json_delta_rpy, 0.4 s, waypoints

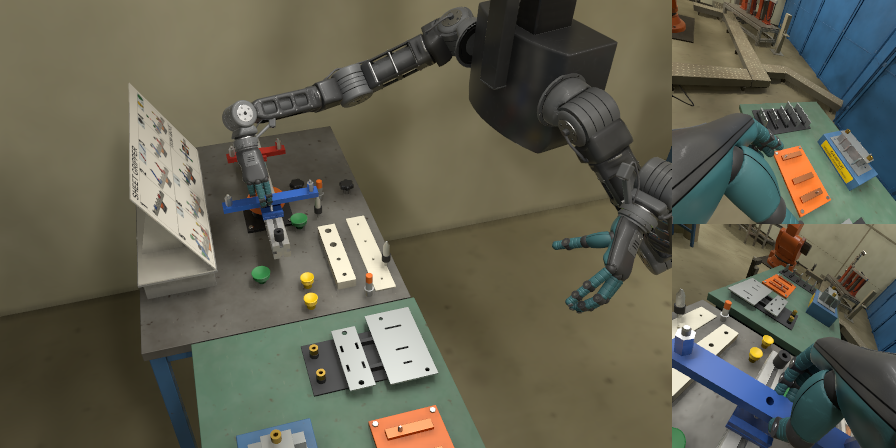R 651 -190 170, -6 4 -100, 18 98 3, 24, tips 15 28 124, 23 67 125, 6 67 125, -10 43 56. L 327 543 403, 63 -45 -62, -40 -89 24, 96, tips 15 12 123, 21 -106 124, 4 -106 125, -13 -107 122. Base. Camera 1005 1093 1202, -30 -70 -65, -91 42 -3

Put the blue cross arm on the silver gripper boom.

{"right": {"position": {"x": 1.8, "y": -0.8, "z": -6.0}, "rotation": {"roll": 0.0, "pitch": 0.0, "yaw": -0.1}, "grip": 0.10, "thumb": {"thumb_x": 4.3, "thumb_y": 36.4, "thumb_z": -16.4}, "index": {"index_x": -2.3, "index_y": -19.0, "index_z": -6.6}, "middle": {"middle_x": -1.1, "middle_y": -19.1, "middle_z": -8.4}, "ring": {"ring_x": 0.0, "ring_y": -0.8, "ring_z": 0.7}}, "left": {"position": {"x": 0.1, "y": -0.5, "z": 0.4}}, "base": {"forward": -0.1, "left": -0.2, "turn_left": 0.0}}
